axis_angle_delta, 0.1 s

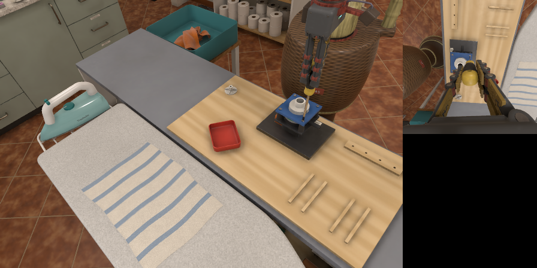R 578 0 290, -1 0 -100, 97 -24 -1, 31. Camera 1192 33 747, -56 -35 -75, -41 90 -12

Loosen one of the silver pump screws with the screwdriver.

position: 0.1 0.0 -0.5; rotation: 0.00 0.00 -1.00 7.9; gripper: 2.2
